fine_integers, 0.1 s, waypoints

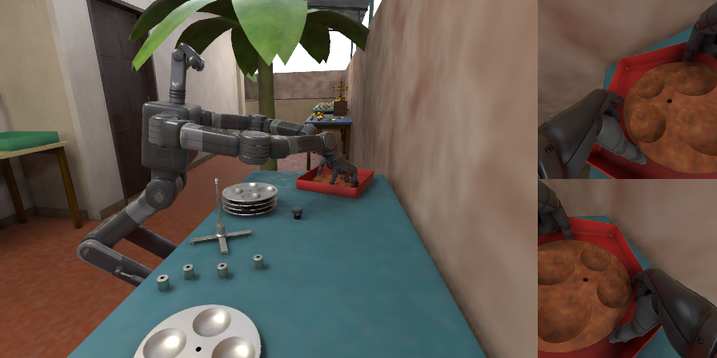R 728 -130 23, -1 9 -100, 100 9 0, 71, tips 15 -12 122, 15 106 123, 6 43 74, -10 40 66, -21 39 59. L 719 49 21, 0 -11 -99, -100 -2 0, 71, tips 15 12 123, 15 -105 124, 6 -44 74, -9 -40 66, -21 -39 59. Base. Camera 378 -1226 407, 4 95 -30, 100 -5 -3
72813,-12985,2252,-20712,-22686,-941,7127,1468,-1153,12216,1541,10625,12345,606,4323,7416,-989,4024,6625,-2089,3947,5926,71857,4876,2096,21876,-21380,1235,7135,1537,1212,12295,1527,-10485,12365,608,-4361,7402,-949,-4023,6565,-2139,-3944,5936,0,0,0

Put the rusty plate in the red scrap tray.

72842,-13052,2338,-20753,-22650,-1000,6832,1523,-813,12290,1605,10798,12254,608,4325,7428,-993,4027,6642,-2077,3887,5874,71812,4801,2158,21894,-21356,1233,6978,1716,1111,12325,1528,-10539,12369,607,-4359,7273,-949,-4025,6573,-2112,-3869,5877,-6,6,-1
